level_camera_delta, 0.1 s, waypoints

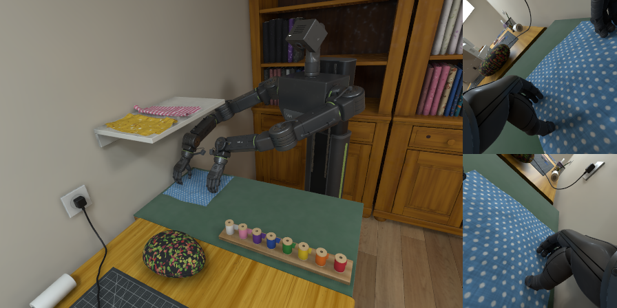R -289 659 1059, 1 100 0, -61 0 -79, 45, tips 12 10 104, 17 68 105, 3 68 105, -11 69 102, -23 71 92. L -135 659 976, 1 100 1, 54 -1 84, 46, tips 13 -10 105, 18 -68 105, 3 -69 105, -11 -69 102, -24 -71 92. Base. Camera 673, -4 45 89, 100 9 0

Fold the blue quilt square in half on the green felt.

R500504500500500500499t500499500i500500500m500500500r500500500l500500500 L500504500500500501499t500499500i500501500m500501500r500500500l500500500 B500500500
